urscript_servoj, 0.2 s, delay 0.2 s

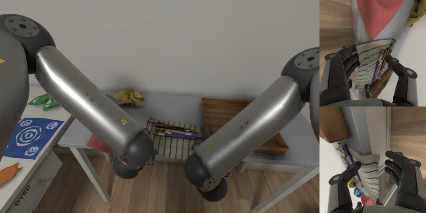R joints 106 7 -133 133 -74 -55 43, 486 -93 -13, 72 5 -69, -69 6 -72, 58, tips 0 -38 145, 23 38 147, 0 38 146, -23 38 146. L joints 114 11 -129 135 -70 -48 35, 500 89 31, 72 -6 -69, 70 5 72, 59, tips 0 39 145, 23 -38 147, 0 -38 147, -23 -38 147. Torso joints 614. Base. Camera 139 8 549, 75 7 -65, 9 -100 0
servoj([1.8586, 0.1147, -2.3220, 2.3148, -1.2911, -0.9557, 0.7453]) # right
rq_move(138) # right
set_thumb([0.000, -0.038, 0.145]) # right
set_index([0.023, 0.038, 0.147]) # right
set_middle([0.000, 0.038, 0.146]) # right
set_ring([-0.023, 0.038, 0.146]) # right
servoj([1.9813, 0.1907, -2.2470, 2.3482, -1.2294, -0.8296, 0.6133]) # left
rq_move(135) # left
set_thumb([0.000, 0.039, 0.145]) # left
set_index([0.023, -0.038, 0.147]) # left
set_middle([0.000, -0.038, 0.147]) # left
set_ring([-0.023, -0.038, 0.147]) # left
set_torso([0.614])
set_base([0.000, 0.000, 0.0000])

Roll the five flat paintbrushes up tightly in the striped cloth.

servoj([1.8822, 0.1849, -2.3051, 2.2887, -1.1932, -0.9242, 0.5850]) # right
rq_move(136) # right
set_thumb([0.000, -0.039, 0.145]) # right
servoj([1.9815, 0.1904, -2.2469, 2.3486, -1.2300, -0.8296, 0.6143]) # left
set_index([0.023, -0.038, 0.146]) # left
set_ring([-0.023, -0.038, 0.146]) # left
